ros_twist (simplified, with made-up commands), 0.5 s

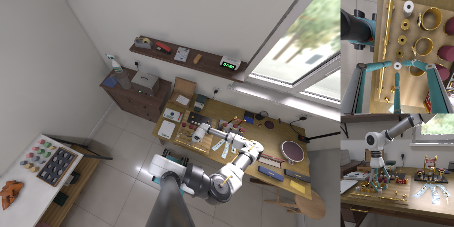R 347 -109 47, 0 0 -100, 94 -33 0, 37, tips 0 -25 199, 21 12 199, -21 12 199. Base. Camera 32 16 1256, 39 17 -91, 38 -92 0

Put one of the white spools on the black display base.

twist: {linear: {x: 0.001, y: -0.001, z: -0.023}, angular: {x: 0.00, y: 0.00, z: 0.00}}
gripper: {position: 0.036}
thumb: {thumb_x: 0.000, thumb_y: 0.000, thumb_z: 0.000}
index: {index_x: 0.000, index_y: 0.000, index_z: 0.000}
middle: {middle_x: 0.000, middle_y: 0.000, middle_z: 0.000}
cmd_vel: {linear: {x: 0.000, y: 0.000}, angular: {z: 0.000}}
